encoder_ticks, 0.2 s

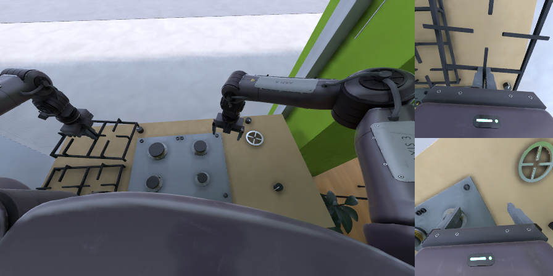R joints 93 9 -112 78 -69 7 -13, 505 -10 961, 0 1 -100, -11 -99 -1, 108. L joints 100 88 -113 82 -77 1 1, 378 582 987, 0 1 -100, 99 12 0, 6. Torso joints 837. Base. Head 10 58. Camera 124 16 1533, 52 9 -85, 17 -98 0
3103,2146,772,2935,1267,2126,1895,108,3187,3052,766,2984,1168,2063,2064,6,837,0,0,2048,2161,2709

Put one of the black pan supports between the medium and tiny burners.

3114,2225,757,2939,1274,2137,1836,108,3177,3066,786,3104,1160,2041,2072,0,837,0,0,2048,2162,2709
